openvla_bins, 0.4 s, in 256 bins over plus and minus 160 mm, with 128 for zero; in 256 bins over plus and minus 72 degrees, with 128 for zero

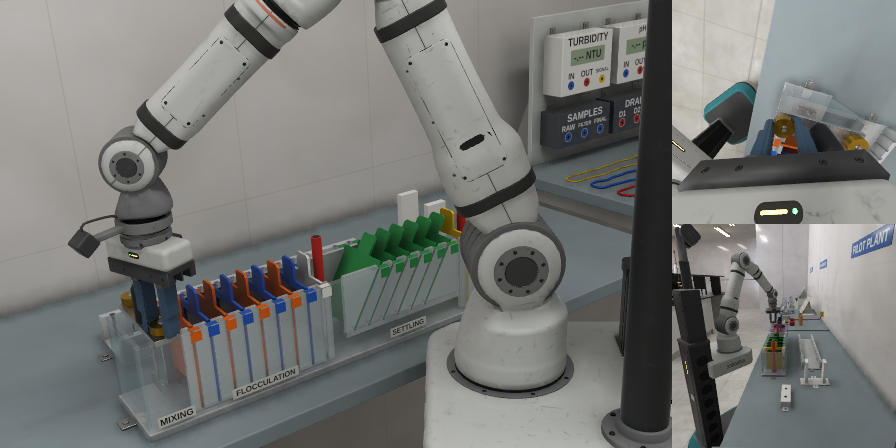R -228 130 1019, 7 93 35, -81 -15 56, 28. Base. Camera 1422, -7 -94 -35

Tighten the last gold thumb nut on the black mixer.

128 128 128 130 148 135 50 128 128 128
